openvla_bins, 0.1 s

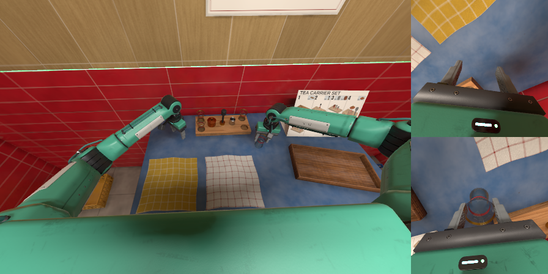R 324 15 793, -1 61 79, -99 -13 9, 54. L -155 -22 788, 0 59 80, -74 -54 40, 72. Base. Camera 752, 0 -60 -80

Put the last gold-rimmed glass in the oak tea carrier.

122 114 137 127 130 130 102 128 128 128 128 128 128 166 128 128 128
